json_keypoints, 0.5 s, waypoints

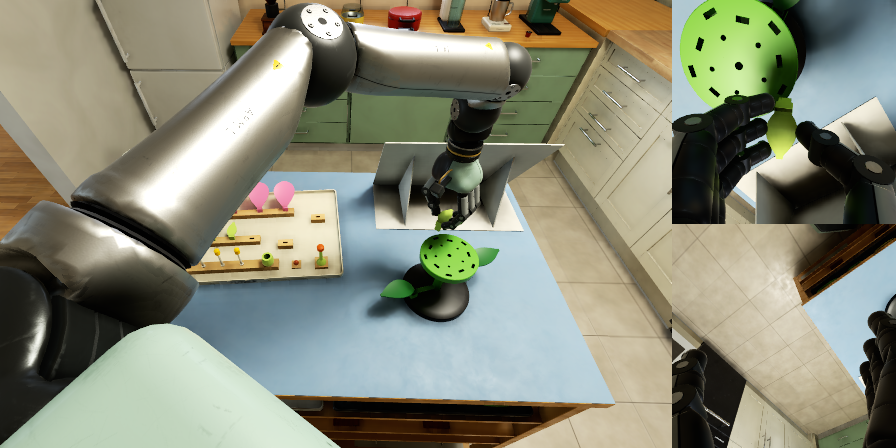R 464 -377 481, 0 0 -100, 0 100 0, 126, tips 0 -75 145, 23 74 147, 0 74 147, -23 74 147. L 653 121 211, -4 -4 -100, 17 98 -5, 22, tips 0 19 144, 23 -17 146, 0 -21 147, -23 -17 146. Base. Head 34 48. Camera 122 43 717, 56 37 -74, 55 -83 0
{"right": {"points": [463.8, -376.6, 601.0, 463.6, -449.7, 481.0, 463.5, -303.6, 481.0], "thumb": [0.0, -75.3, 145.1], "index": [23.0, 73.6, 146.7], "middle": [0.0, 73.6, 146.7], "ring": [-23.0, 73.6, 146.7]}, "left": {"points": [658.4, 125.6, 330.6, 656.7, 141.4, 209.8, 649.5, 100.1, 211.8], "thumb": [0.0, 18.7, 144.2], "index": [23.0, -16.7, 146.2], "middle": [0.0, -21.0, 147.3], "ring": [-23.0, -17.0, 146.3]}, "base": [0.0, 0.0, 0.000], "head": [0.585, 0.833]}

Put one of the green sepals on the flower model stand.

{"right": {"points": [463.5, -378.0, 600.7, 463.4, -450.9, 480.7, 463.4, -304.8, 480.8]}, "left": {"points": [684.0, 60.5, 315.5, 682.1, 68.2, 194.9, 674.3, 41.8, 196.5], "thumb": [0.0, 16.8, 144.3], "index": [23.0, -15.9, 146.2], "middle": [0.0, -15.9, 145.2], "ring": [-23.0, -16.1, 146.2]}, "head": [0.587, 0.833]}
